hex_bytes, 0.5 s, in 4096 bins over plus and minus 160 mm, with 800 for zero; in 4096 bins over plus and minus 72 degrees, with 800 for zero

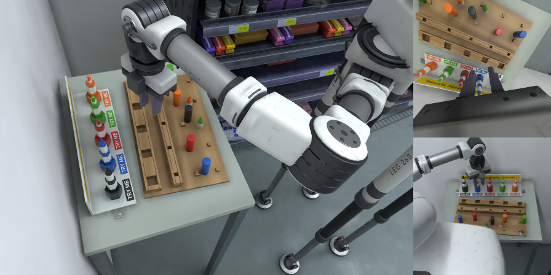R -63 587 481, 0 100 -1, 77 -1 -64, 28. Base. Camera 776, 9 82 56, 99 -11 0

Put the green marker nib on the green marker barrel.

B7292E9ED8027FF5BDBF7800800800
